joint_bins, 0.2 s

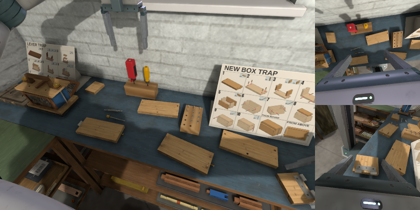R joints 77 72 -106 56 145 -102 -133, 442 -563 41, -27 78 -57, 94 33 0, 113. L joints 117 22 -96 72 -68 101 -129, 672 130 377, 0 0 -100, 0 -100 0, 128. Torso joints 712. Base. Camera 123 -168 636, 67 23 -70, 29 -96 -4

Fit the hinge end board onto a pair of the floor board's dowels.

122 125 129 123 129 129 124 226 128 128 128 128 128 128 128 255 128 128 128 128
